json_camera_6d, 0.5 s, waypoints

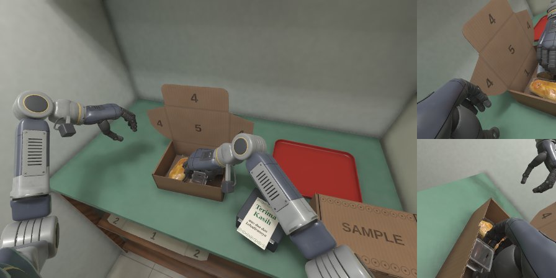R -32 126 651, -9 59 80, -96 -25 7, 47, tips 15 14 125, 21 77 126, 4 77 126, -13 70 121, -27 72 109. L -269 -21 639, 25 57 78, -72 65 -25, 36, tips 15 -21 124, 21 -72 126, 4 -72 126, -13 -73 121, -27 -75 109. Base. Camera 1411, -6 -72 -69
{"right": {"position": [-0.032, 0.126, 0.651], "rotation": [-0.247, 0.765, -0.595, -0.965, -0.253, 0.075], "gripper": 0.047, "thumb": [0.015, 0.014, 0.125], "index": [0.021, 0.077, 0.126], "middle": [0.004, 0.077, 0.126], "ring": [-0.013, 0.070, 0.121], "little": [-0.027, 0.072, 0.109]}, "left": {"position": [-0.269, -0.021, 0.639], "rotation": [0.649, 0.497, -0.576, -0.718, 0.650, -0.249], "gripper": 0.036, "thumb": [0.015, -0.021, 0.124], "index": [0.021, -0.072, 0.126], "middle": [0.004, -0.072, 0.126], "ring": [-0.013, -0.073, 0.121], "little": [-0.027, -0.075, 0.109]}, "base": [0.000, 0.000, 0.000]}

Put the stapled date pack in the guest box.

{"right": {"position": [-0.030, 0.140, 0.663], "rotation": [-0.249, 0.764, -0.595, -0.964, -0.255, 0.076], "gripper": 0.033, "thumb": [0.015, 0.020, 0.124], "index": [0.021, 0.074, 0.126], "middle": [0.004, 0.074, 0.125], "ring": [-0.013, 0.070, 0.121], "little": [-0.027, 0.072, 0.109]}, "left": {"position": [-0.269, -0.021, 0.639], "rotation": [0.649, 0.497, -0.576, -0.718, 0.650, -0.249], "gripper": 0.036, "thumb": [0.015, -0.022, 0.124], "index": [0.021, -0.073, 0.126], "middle": [0.004, -0.072, 0.126], "ring": [-0.013, -0.072, 0.121], "little": [-0.027, -0.074, 0.109]}, "base": [0.000, 0.000, 0.000]}
